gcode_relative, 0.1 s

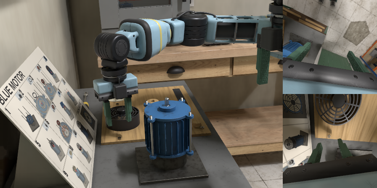R 670 -214 75, 0 0 -100, -99 -10 0, 47. L 431 144 251, 0 0 -100, 0 100 0, 110. Base. Camera 837 624 479, -25 -90 -36, -95 29 -6

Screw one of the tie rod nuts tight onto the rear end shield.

T1 G91 G1 X0.2 Y-0.4 Z-8.8 A-0.1 B-0.1 C0.3 S46.7
